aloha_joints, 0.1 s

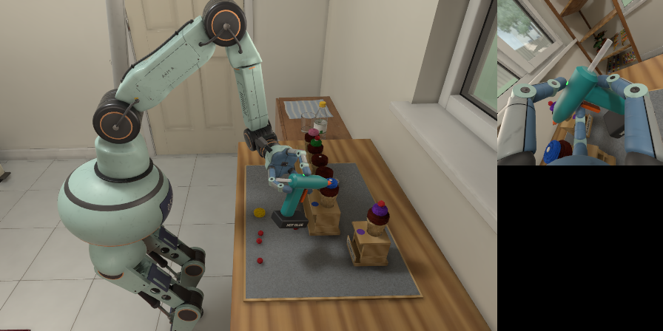R joints -8 39 125 -104 88 -30, 445 -179 983, 37 -93 -3, -35 -11 -93, 53, tips 0 -32 146, 32 18 146, -30 18 147. Torso joints 259. Base. Camera 305 -843 1487, 1 83 -56, 100 -3 -3
[-0.135, 0.677, 2.177, -1.812, 1.529, -0.516, 0.37, 0.000, -0.032, 0.146, 0.032, 0.018, 0.146, -0.030, 0.018, 0.147, 0.259, 0.000, 0.000, 0.000]

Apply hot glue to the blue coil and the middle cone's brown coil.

[-0.019, 0.759, 2.064, -1.723, 1.518, -0.373, 0.26, 0.000, -0.030, 0.145, 0.027, 0.015, 0.145, -0.024, 0.015, 0.145, 0.259, 0.000, 0.000, 0.000]
